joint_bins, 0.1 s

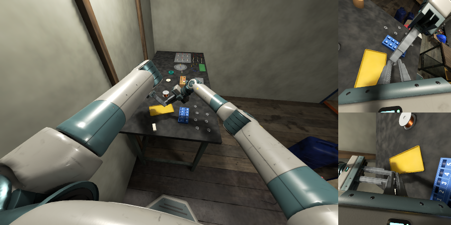R joints 66 -2 -65 44 -87 62 -149, 745 186 120, 0 71 -71, 0 -71 -71, 7. L joints 91 -9 128 61 99 93 81, 731 204 114, 1 -70 -71, -70 -51 50, 23. Torso joints 820. Camera 136 20 695, 66 16 -73, 23 -97 0

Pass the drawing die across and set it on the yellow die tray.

128 128 128 128 128 128 129 34 128 128 128 128 128 128 128 0 128
